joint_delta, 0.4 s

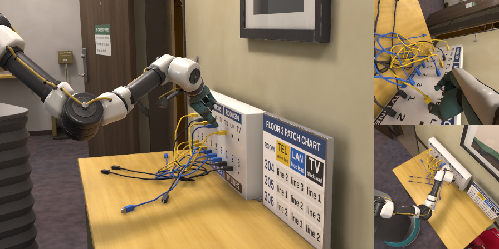R joints 23 44 92 60 -66 -70, 569 -451 200, 52 -31 -80, 51 86 0, 19, tips 15 23 124, 15 71 125, 7 43 74, -10 40 66, -22 39 58. Torso joints 444. Base. Camera -568 -1503 496, 69 70 -19, 71 -70 -2

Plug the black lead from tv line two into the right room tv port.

R401548660367517766497t500501500i500498500m500500501r500500500l500500501 B500500500
